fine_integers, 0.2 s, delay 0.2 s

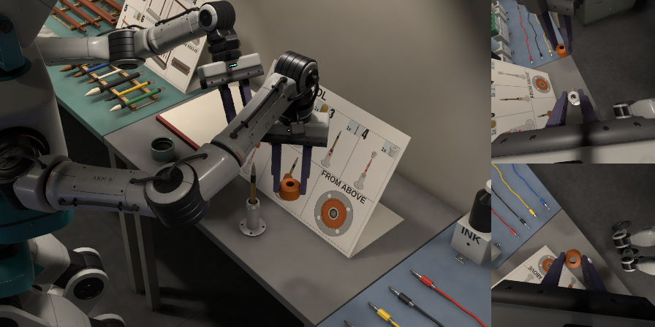R 525 -349 230, 0 -1 -100, -85 53 0, 41. L 505 -183 244, 1 -57 -82, -100 -1 0, 26. Camera 52 -1197 1075, 32 71 -63, 91 -41 0
52515,-34948,23044,15185,-27473,98,4073,50503,-18321,24362,18901,-18613,5907,2646

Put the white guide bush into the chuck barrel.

52525,-34937,23041,15180,-27481,86,3084,50616,-21706,23478,18921,-18586,6009,16
